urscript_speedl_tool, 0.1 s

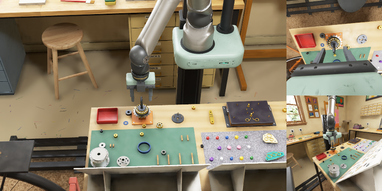R -40 1142 1114, 0 100 0, 100 0 2, 60. Base. Camera 1266, -2 71 70, 100 3 0

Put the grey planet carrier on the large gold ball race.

speedl(in_tool([-0.013, 0.118, -0.148, 0.01, -0.03, -0.41]), a=5)
rq_move(116)
set_base([0.000, 0.000, 0.00])
